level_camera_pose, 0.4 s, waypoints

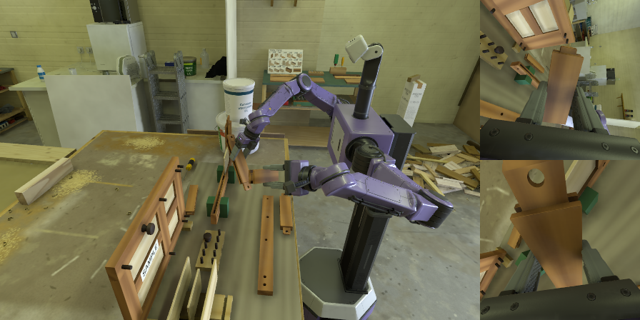R -6 644 1119, -41 91 11, 74 26 63, 60. L 86 473 705, -72 35 60, -1 -87 49, 39. Base. Camera 866, 0 51 86, 100 0 0
R498661530459591511574526563060 L521618426428535560499413549039 B500500500

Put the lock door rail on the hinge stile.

R489650532430569518542519589050 L522618426428535560499413549029
